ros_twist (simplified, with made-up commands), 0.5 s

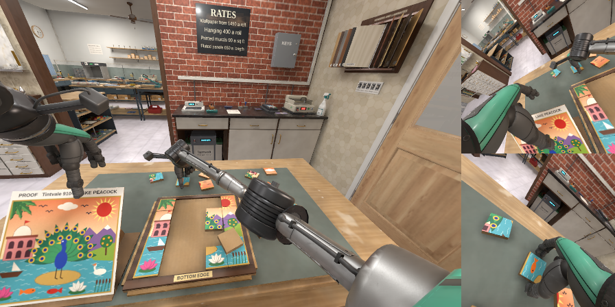R 729 -54 31, -1 1 -100, 97 -24 -1, 67, tips 15 7 124, 24 89 126, 7 88 125, -10 40 66, -22 39 59. L 514 148 249, -1 0 -100, -100 0 1, 94, tips 15 8 124, 23 -102 125, 7 -101 125, -10 -40 66, -21 -39 59. Base. Camera 148 -34 465, 82 -34 -47, -36 -93 5

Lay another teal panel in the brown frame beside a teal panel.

right_twist: {linear: {x: 0.000, y: 0.000, z: -0.006}, angular: {x: 0.00, y: -0.01, z: 0.01}}
right_gripper: {position: 0.065}
right_thumb: {thumb_x: 0.000, thumb_y: 0.004, thumb_z: 0.000}
right_index: {index_x: 0.000, index_y: -0.006, index_z: 0.000}
right_middle: {middle_x: -0.002, middle_y: -0.004, middle_z: 0.000}
right_ring: {ring_x: 0.001, ring_y: 0.000, ring_z: 0.001}
right_little: {little_x: 0.002, little_y: 0.000, little_z: 0.000}
left_twist: {linear: {x: 0.000, y: 0.000, z: 0.000}, angular: {x: 0.00, y: 0.00, z: 0.00}}
left_gripper: {position: 0.094}
left_thumb: {thumb_x: 0.000, thumb_y: 0.000, thumb_z: 0.000}
left_index: {index_x: 0.000, index_y: 0.000, index_z: 0.000}
left_middle: {middle_x: 0.000, middle_y: 0.000, middle_z: 0.000}
left_ring: {ring_x: 0.000, ring_y: 0.000, ring_z: 0.000}
left_little: {little_x: 0.000, little_y: 0.000, little_z: 0.000}
cmd_vel: {linear: {x: 0.000, y: 0.000}, angular: {z: 0.000}}
